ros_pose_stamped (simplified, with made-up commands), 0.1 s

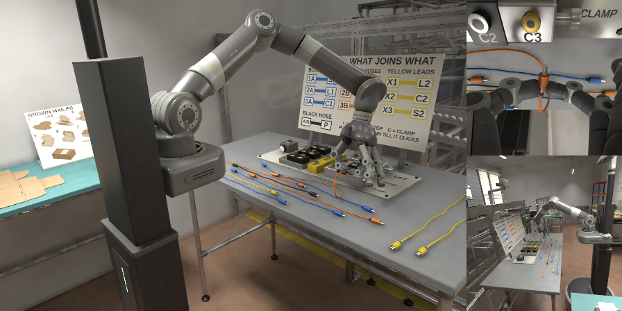R 548 -226 73, -33 2 -94, -8 -100 1, 5, tips 0 -17 158, 30 99 175, 0 11 160, -30 95 176. Base. Camera -375 -801 521, 58 75 -32, 77 -63 -8
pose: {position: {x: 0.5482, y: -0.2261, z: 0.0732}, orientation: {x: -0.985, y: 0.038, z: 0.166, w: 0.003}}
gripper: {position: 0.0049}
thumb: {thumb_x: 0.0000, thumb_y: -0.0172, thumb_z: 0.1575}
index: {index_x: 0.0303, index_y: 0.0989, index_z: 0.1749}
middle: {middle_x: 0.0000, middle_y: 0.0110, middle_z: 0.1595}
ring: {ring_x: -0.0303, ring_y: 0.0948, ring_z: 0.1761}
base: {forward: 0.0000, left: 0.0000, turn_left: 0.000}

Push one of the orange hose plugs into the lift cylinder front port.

pose: {position: {x: 0.5547, y: -0.2201, z: 0.0498}, orientation: {x: -0.985, y: 0.019, z: 0.173, w: 0.006}}
gripper: {position: 0.0000}
thumb: {thumb_x: 0.0000, thumb_y: 0.0013, thumb_z: 0.1462}
index: {index_x: 0.0303, index_y: 0.0990, index_z: 0.1748}
middle: {middle_x: 0.0000, middle_y: -0.0172, middle_z: 0.1391}
ring: {ring_x: -0.0303, ring_y: 0.0944, ring_z: 0.1762}
